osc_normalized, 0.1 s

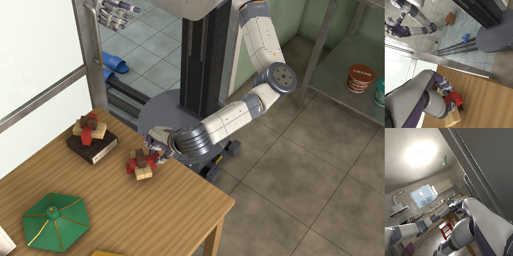R 321 -2 280, -29 94 -15, 86 33 39, 96, tips 15 -12 123, 21 106 124, 4 106 125, -13 107 122, -28 104 102. L 572 289 65, 33 -27 -90, 58 82 -3, 16, tips 14 -30 124, 23 -61 126, 6 -62 125, -10 -43 56, -21 -38 53. Camera 1147 766 1089, -54 -34 -77, -58 82 5

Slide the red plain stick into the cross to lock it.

[0.000, 0.000, 0.000, 0.000, 0.000, 0.000, -1.00, 0.000, 0.000, 0.000, 0.000, 0.000, 0.000, 0.000, 0.000, 0.000, 0.000, 0.000, 0.000, 0.000, 0.000, 0.000, 0.013, -0.014, -0.001, 0.000, 0.000, 0.000, 0.97, 0.000, 0.000, 0.000, 0.000, 0.000, 0.000, 0.000, 0.000, 0.000, 0.000, 0.000, 0.000, 0.000, 0.000, 0.000]
